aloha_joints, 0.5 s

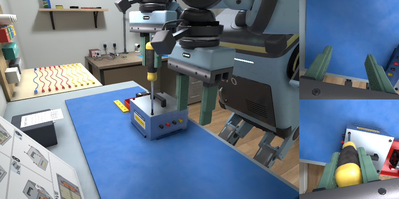R joints 157 1 -104 65 -54 93 37, 523 27 253, 3 1 -100, 40 -92 0, 29. L joints 149 37 -101 87 -68 97 -131, 545 219 199, 0 0 -100, -1 -100 0, 55. Torso joints 351. Base. Camera 773 461 365, -44 -80 -40, -87 49 -1
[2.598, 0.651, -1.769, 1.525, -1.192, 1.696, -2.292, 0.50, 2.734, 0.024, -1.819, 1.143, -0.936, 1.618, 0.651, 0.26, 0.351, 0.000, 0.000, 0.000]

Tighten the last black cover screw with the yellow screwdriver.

[2.597, 0.650, -1.769, 1.522, -1.192, 1.696, -2.294, 0.50, 2.821, -0.040, -1.999, 1.113, -0.777, 1.569, 1.763, 0.00, 0.351, 0.000, 0.000, 0.000]
